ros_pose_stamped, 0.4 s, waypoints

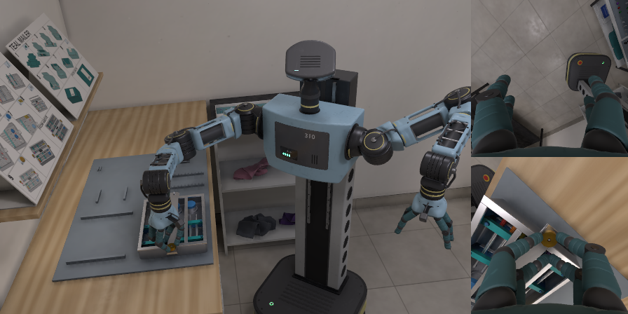R 591 -210 67, 0 1 -100, 98 -19 0, 17, tips 19 -17 130, 19 16 130, -19 4 126, -19 -6 127. L 253 442 110, 0 0 -100, 0 -100 0, 112, tips 19 66 131, 19 -66 131, -19 -66 131, -19 66 131. Base. Camera 1335 569 980, -71 -49 -51, -53 84 -6
right_pose: {position: {x: 0.5910, y: -0.2100, z: 0.0669}, orientation: {x: -0.770, y: -0.638, z: -0.004, w: 0.001}}
right_gripper: {position: 0.0167}
right_thumb: {thumb_x: 0.0188, thumb_y: -0.0166, thumb_z: 0.1298}
right_index: {index_x: 0.0186, index_y: 0.0163, index_z: 0.1305}
right_middle: {middle_x: -0.0186, middle_y: 0.0041, middle_z: 0.1263}
right_ring: {ring_x: -0.0186, ring_y: -0.0060, ring_z: 0.1267}
left_pose: {position: {x: 0.2526, y: 0.4419, z: 0.1096}, orientation: {x: 1.000, y: 0.001, z: -0.001, w: 0.001}}
left_gripper: {position: 0.1117}
left_thumb: {thumb_x: 0.0186, thumb_y: 0.0661, thumb_z: 0.1310}
left_index: {index_x: 0.0186, index_y: -0.0661, index_z: 0.1310}
left_middle: {middle_x: -0.0186, middle_y: -0.0661, middle_z: 0.1310}
left_ring: {ring_x: -0.0186, ring_y: 0.0661, ring_z: 0.1310}
base: {forward: 0.0000, left: 0.0000, turn_left: 0.000}

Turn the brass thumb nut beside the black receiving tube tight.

right_pose: {position: {x: 0.5791, y: -0.2072, z: 0.0672}, orientation: {x: -0.945, y: -0.327, z: -0.002, w: 0.001}}
right_gripper: {position: 0.0018}
right_thumb: {thumb_x: 0.0186, thumb_y: 0.0067, thumb_z: 0.1193}
right_index: {index_x: 0.0186, index_y: -0.0191, index_z: 0.1095}
right_middle: {middle_x: -0.0186, middle_y: -0.0176, middle_z: 0.1121}
right_ring: {ring_x: -0.0186, ring_y: 0.0166, ring_z: 0.1124}
left_pose: {position: {x: 0.2524, y: 0.4415, z: 0.1099}, orientation: {x: 1.000, y: 0.001, z: -0.001, w: 0.000}}
base: {forward: -0.0001, left: -0.0001, turn_left: 0.000}
